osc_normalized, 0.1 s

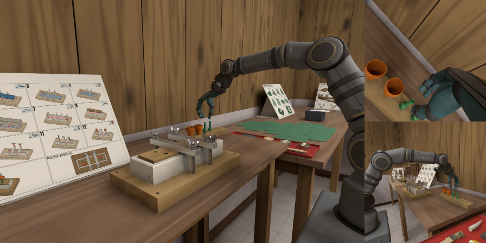R 610 -114 99, 0 0 -100, 100 0 0, 25, tips 13 20 105, 20 58 105, 5 58 105. Base. Camera 90 598 238, 66 -72 -18, -74 -67 -1

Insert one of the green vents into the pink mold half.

[0.000, 0.001, -0.031, 0.000, 0.000, 0.000, 0.38, 0.000, 0.000, 0.000, 0.000, 0.000, 0.000, 0.000, 0.000, 0.000, 0.000, 0.000, 0.000]
